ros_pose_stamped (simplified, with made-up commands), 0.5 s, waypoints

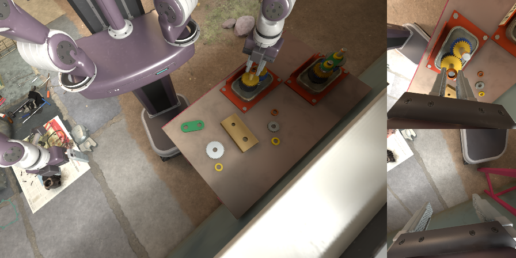R 284 -363 861, 0 0 -100, 0 100 0, 94. L 281 355 951, 1 -1 -100, 81 58 1, 25. Base. Camera 567 42 1453, -34 7 -94, 42 91 -8
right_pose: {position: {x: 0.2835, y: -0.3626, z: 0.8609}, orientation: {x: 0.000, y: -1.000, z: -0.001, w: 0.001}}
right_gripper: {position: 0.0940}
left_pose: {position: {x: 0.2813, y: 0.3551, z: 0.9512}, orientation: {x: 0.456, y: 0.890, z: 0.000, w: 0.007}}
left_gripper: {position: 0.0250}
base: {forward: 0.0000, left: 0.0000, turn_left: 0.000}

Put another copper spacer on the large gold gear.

right_pose: {position: {x: 0.2839, y: -0.3619, z: 0.8612}, orientation: {x: 0.000, y: -1.000, z: -0.001, w: 0.001}}
left_pose: {position: {x: 0.2812, y: 0.3530, z: 0.9488}, orientation: {x: 0.456, y: 0.890, z: 0.000, w: 0.006}}
left_gripper: {position: 0.0152}
